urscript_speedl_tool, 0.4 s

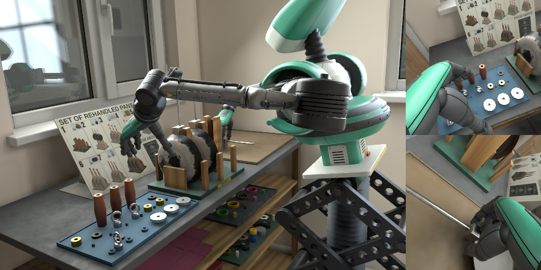R 74 436 1587, -3 100 2, -55 0 -84, 21, tips 15 21 124, 15 71 126, 7 44 74, -10 40 66, -21 39 59. L -140 257 891, 24 91 35, 83 -1 -55, 96, tips 15 12 123, 21 -106 124, 4 -106 125, -13 -107 122, -28 -104 102. Base. Camera 490, -1 25 97, 100 6 0

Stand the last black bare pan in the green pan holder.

speedl(in_tool([0.000, 0.000, 0.000, 0.00, 0.00, 0.00]), a=5) # right
rq_move(226) # right
set_thumb([0.000, 0.011, 0.000]) # right
set_index([0.000, -0.019, 0.000]) # right
set_middle([0.000, 0.000, 0.000]) # right
set_ring([0.000, 0.000, 0.000]) # right
set_little([0.000, 0.000, 0.000]) # right
speedl(in_tool([0.000, 0.000, 0.000, 0.00, 0.00, 0.00]), a=5) # left
rq_move(0) # left
set_thumb([0.000, 0.000, 0.000]) # left
set_index([0.000, 0.000, 0.000]) # left
set_middle([0.000, 0.000, 0.000]) # left
set_ring([0.000, 0.000, 0.000]) # left
set_little([0.000, 0.000, 0.000]) # left
set_base([0.000, 0.000, 0.000])
